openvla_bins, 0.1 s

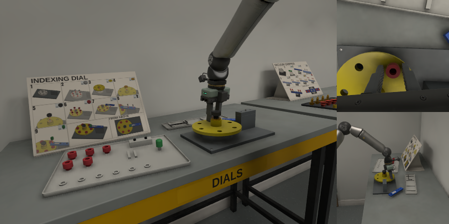R 179 22 749, -2 94 33, 83 -17 53, 34. Camera 260, -6 -97 -22

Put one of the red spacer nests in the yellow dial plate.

128 126 127 128 128 128 92
